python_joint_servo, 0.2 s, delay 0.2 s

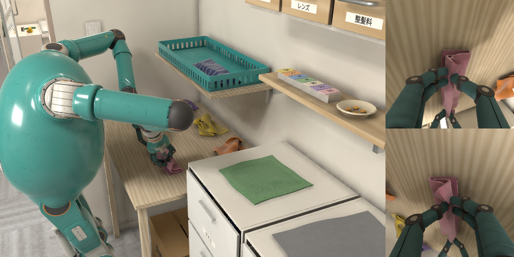R joints 80 51 -100 127 39 -56 -71, 361 -71 47, 32 27 -91, -95 1 -33, 2, tips 0 -9 144, 12 8 144, -12 11 145. L joints 92 53 -115 128 -145 46 117, 362 99 48, 31 -27 -91, 95 0 32, 3, tips 0 10 144, 12 -11 146, -12 -10 146. Torso joints 484. Base. Camera -68 -1414 868, 34 83 -43, 92 -39 -3
right.servo_j([1.400, 0.891, -1.744, 2.221, 0.679, -0.982, -1.238])
right.gripper.move(0.002)
right.move_thumb(0.000, -0.009, 0.144)
right.move_index(0.012, 0.008, 0.144)
right.move_middle(-0.012, 0.011, 0.145)
left.servo_j([1.605, 0.927, -2.007, 2.239, -2.523, 0.798, 2.047])
left.gripper.move(0.003)
left.move_thumb(0.000, 0.010, 0.144)
left.move_index(0.012, -0.011, 0.146)
left.move_middle(-0.012, -0.010, 0.146)
torso.move(0.484)
base.move(0.000, 0.000, 0.000)

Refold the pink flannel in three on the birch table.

right.servo_j([1.370, 0.883, -1.751, 2.226, 0.621, -0.996, -1.218])
right.gripper.move(0.000)
right.move_thumb(0.000, 0.002, 0.138)
right.move_index(0.012, 0.001, 0.142)
right.move_middle(-0.012, 0.002, 0.142)
left.servo_j([1.563, 0.923, -1.999, 2.246, -2.581, 0.828, 2.067])
left.gripper.move(0.000)
left.move_thumb(0.000, -0.004, 0.138)
left.move_index(0.012, -0.001, 0.142)
left.move_middle(-0.012, 0.000, 0.142)
